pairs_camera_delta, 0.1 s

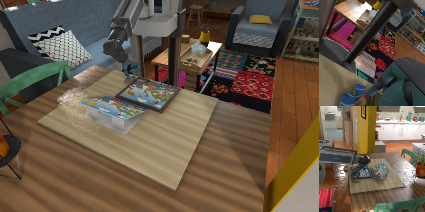R -164 -182 1095, 0 78 62, 62 -49 62, 7, tips 15 29 122, 15 66 123, 6 36 87, -9 31 78, -19 32 70. Base. Camera 596, 0 -78 -63

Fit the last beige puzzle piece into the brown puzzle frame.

position x=-1 y=+8 z=+8 grip=+1 thumb thumb_x=+0 thumb_y=+0 thumb_z=+0 index index_x=+1 index_y=+0 index_z=+0 ring ring_x=+0 ring_y=+0 ring_z=+0 little little_x=+0 little_y=+0 little_z=+0 | base forward=+0 left=+0 turn_left=+0.0
